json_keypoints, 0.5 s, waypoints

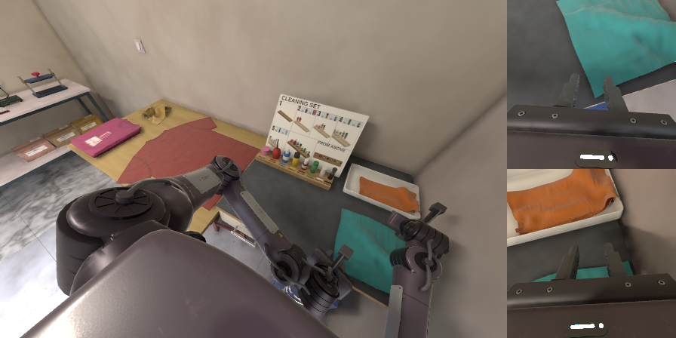R 658 -208 57, 71 -4 -70, -5 -100 1, 36. L 385 -66 58, 71 -18 -68, -24 -97 0, 36. Base. Head 38 48. Camera 117 48 643, 52 41 -75, 62 -79 0
{"right": {"points": [572.1, -202.7, 140.3, 659.4, -179.7, 56.3, 656.5, -236.1, 56.8]}, "left": {"points": [300.2, -45.1, 139.8, 378.3, -93.2, 57.6, 391.8, -39.1, 57.6]}, "base": [0.0, 0.0, 0.000], "head": [0.667, 0.841]}

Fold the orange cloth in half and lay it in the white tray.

{"right": {"points": [692.1, -183.1, 142.7, 770.2, -146.8, 54.5, 776.2, -202.9, 54.8]}, "left": {"points": [300.1, -45.2, 139.7, 378.3, -93.3, 57.6, 391.8, -39.2, 57.6]}, "base": [0.1, 0.0, 0.000]}
